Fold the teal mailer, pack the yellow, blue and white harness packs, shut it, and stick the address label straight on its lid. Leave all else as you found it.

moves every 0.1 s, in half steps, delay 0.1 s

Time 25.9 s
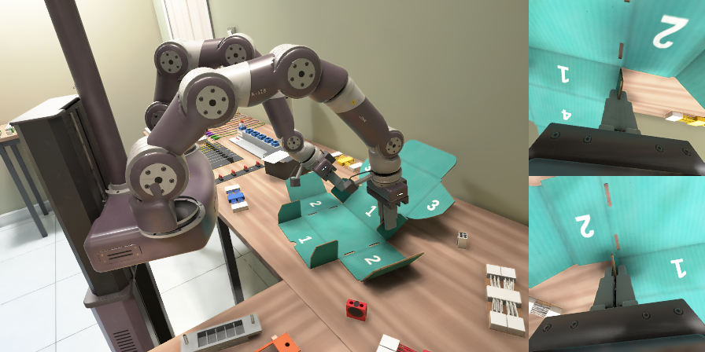C525 R559631432506600503468500595007e508525416 L543630486562578507476511596003e479521484

R499498498
L496504501500502500538
hold
L500502500502500499500
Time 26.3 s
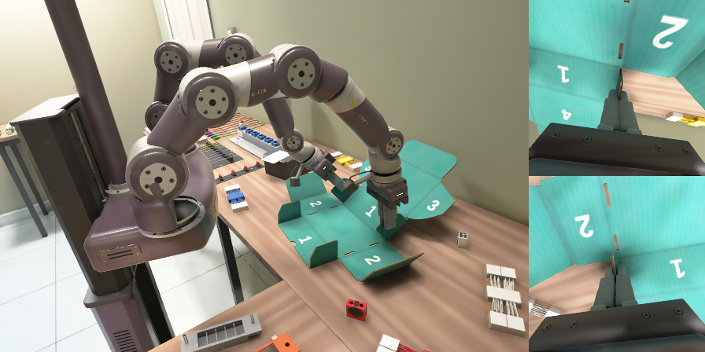C525 R559631432506600503468499595007e508525416 L542630486562578506476511596020e479521484

R497498500500500497500 L499498498
R497498500 L496494495498500501500
L494478475495500514500
L489460456495502526500
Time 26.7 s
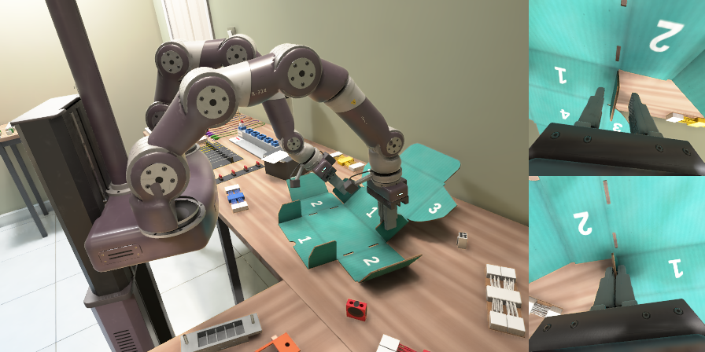C525 R559631432506600502468500595006e508525416 L543630486562578506476511596041e479521484

L474438462500520527500
L463430480507536520500
L470450497508530511500
L487480502
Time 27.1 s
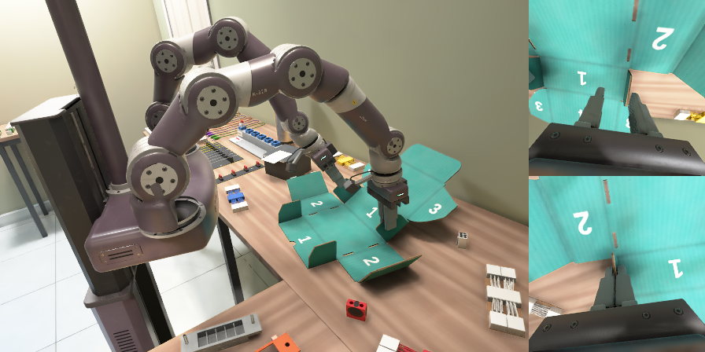C525 R560631432506600502468500595006e508525416 L538619479549587500487507599041e474509483

L497496502
hold
hold
R496498498502500493500 L493496500502510503540
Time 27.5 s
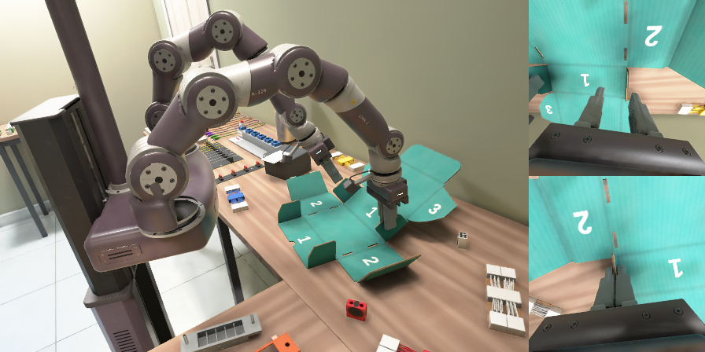C525 R559631432506600502468500595006e508525416 L537617480547588499492505600041e473507483

R490498497506500481500 L486494501510528510540
R486498498509500471500e486482495 L480490503514544515540e486500511
R485500496511500467500 L475492504514550519518
R486500491508500467500 L475492506514550519500
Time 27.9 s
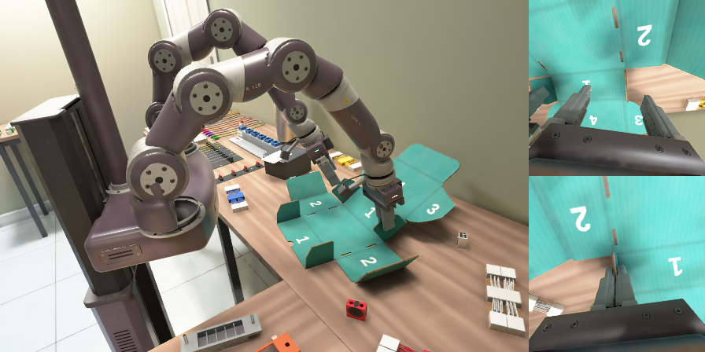C525 R558631432517598506468500595006e505521415 L535616480541591496510500599085e472506484

R485498494511500467500 L475492506513550518500
R484502499512500469500 L475496506512550519500
R485504496512500469500 L475496506512550519500
R486506495512498469500 L478500504512550519500
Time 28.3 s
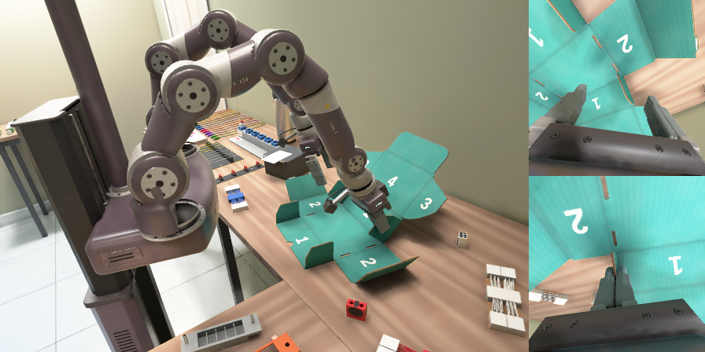C525 R555631431539591513468501595006e500518413 L530615481525596492546495589094e470506486

R486508495510500470500 L480508500512550519500
R486510495510500470500 L489514496510550517500
R486512495509500471500 L498516494509552518500
R489510496508500477500 L501516494508552517500
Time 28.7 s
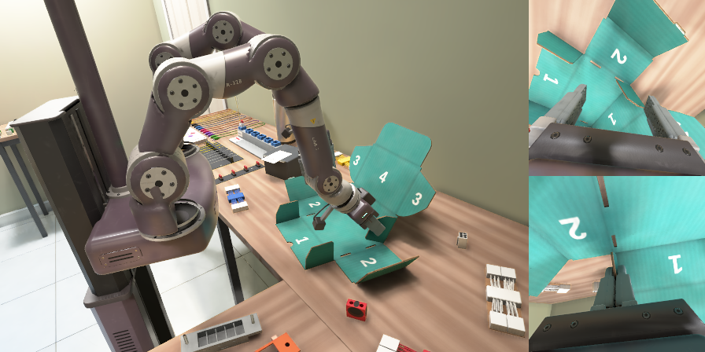C525 R552632430559578520468500595006e499520412 L526616481510599494576497565094e474508486

L504516495508552517500
L502512496505542514500
R503506500498500501500 L500506497503520508500
hold
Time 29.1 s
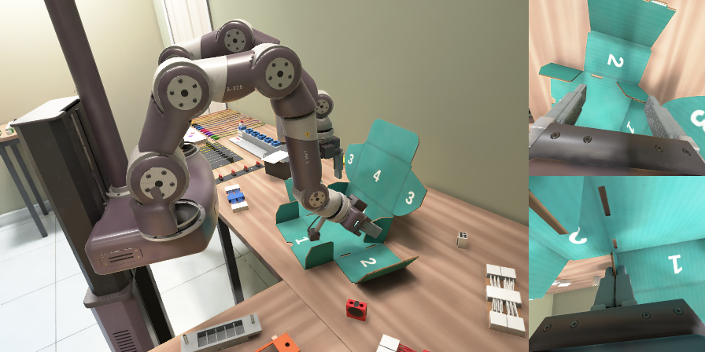C525 R551632430567570523468500595006e499523412 L527620480496600497594505534094e480513484

hold
hold
L505510496500502500500
R500506500 L507520492500506500500
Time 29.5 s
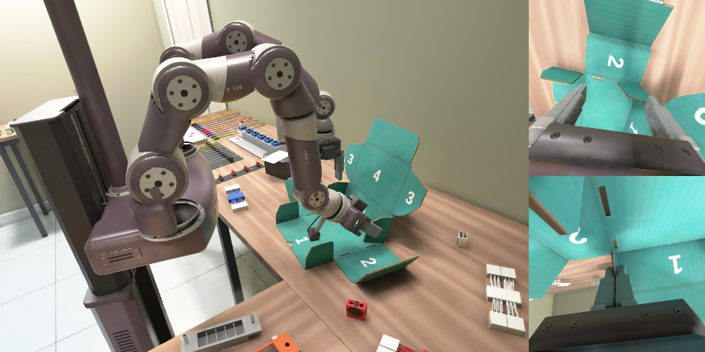C525 R551632430567570523468500595006e499524412 L527620480495600498594506532094e481514484

L504524495
R500506500500500500533 L500520497
L497520500
hold
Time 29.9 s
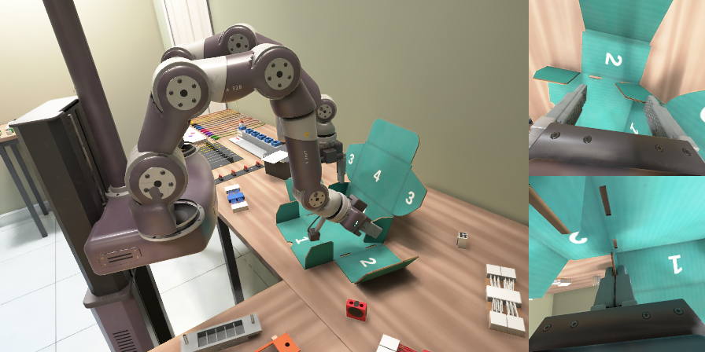C525 R551632429567570523468500595014e499524412 L528622479497600499595504530094e482516483

L490518500
R497496502498500504500
R476482508495500516500 L486516498495500514500
R453470510492500526500 L486514498494500519500
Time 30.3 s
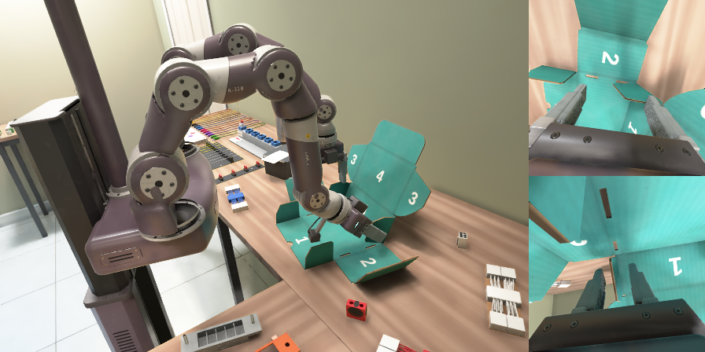C525 R551633430567571523468500595039e499524412 L529623479498600499595502530094e482516483

R431480491 L484512499494500522500
R416502468498502504500 L484514499494500522500
R410516452 L479516498494500519500
R409518451502502496500 L472520496
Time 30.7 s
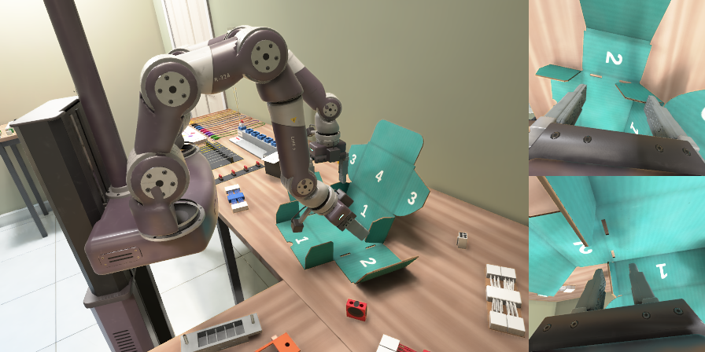C525 R538630427559579520468500595039e493516412 L529622479491599496595510530094e484517484

R407520455502502496500 L468524494
R410520462501502494500 L466526495
R438514477 L468528494
R467508489 L472530496
